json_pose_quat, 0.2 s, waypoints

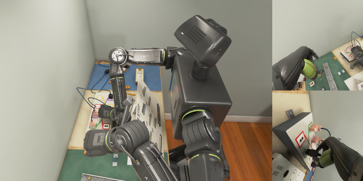R 437 -137 894, 3 -78 -63, 100 2 2, 10, tips 16 30 123, 16 65 125, 6 45 63, -10 43 56, -22 42 51. L 368 249 1200, 1 -32 -95, -100 5 -3, 29, tips 15 -16 124, 15 -77 125, 6 -43 74, -10 -40 66, -22 -39 60. Base. Camera 246 577 1768, 2 -72 -70, -100 -4 1
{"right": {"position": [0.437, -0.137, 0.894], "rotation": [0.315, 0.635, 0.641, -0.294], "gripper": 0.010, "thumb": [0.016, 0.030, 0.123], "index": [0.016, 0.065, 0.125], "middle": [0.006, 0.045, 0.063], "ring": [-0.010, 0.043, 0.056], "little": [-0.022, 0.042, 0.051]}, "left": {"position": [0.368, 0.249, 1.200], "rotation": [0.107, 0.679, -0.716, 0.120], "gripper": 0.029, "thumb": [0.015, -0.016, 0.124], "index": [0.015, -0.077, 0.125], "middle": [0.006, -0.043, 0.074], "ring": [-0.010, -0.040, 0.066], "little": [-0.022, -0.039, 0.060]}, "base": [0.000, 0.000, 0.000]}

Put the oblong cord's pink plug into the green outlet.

{"right": {"rotation": [0.310, 0.635, 0.644, -0.293], "gripper": 0.000, "thumb": [0.020, 0.066, 0.106], "index": [0.022, 0.028, 0.106], "little": [-0.022, 0.042, 0.050]}, "left": {"position": [0.368, 0.249, 1.201], "little": [-0.021, -0.039, 0.060]}}
